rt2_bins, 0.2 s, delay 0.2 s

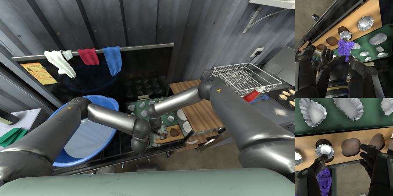R 398 -97 770, 3 -17 -98, 17 -97 18, 85, tips 0 -52 145, 23 50 147, 0 51 147, -23 51 147. L 355 -32 869, 44 -25 -86, 50 86 1, 0, tips 0 17 145, 23 -78 145, 0 1 146, -23 -77 145. Base. Head -2 50. Camera 132 -3 1520, 64 -2 -77, -3 -100 0

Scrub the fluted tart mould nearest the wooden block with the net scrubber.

0 128 128 128 128 128 128 82 128 128 128 128 128 128 128 128 128 128 128 128 128 128 129 128 128 128 255 128 128 128 128 128 128 128 128 128 128 128 128 128 128 128 128 128
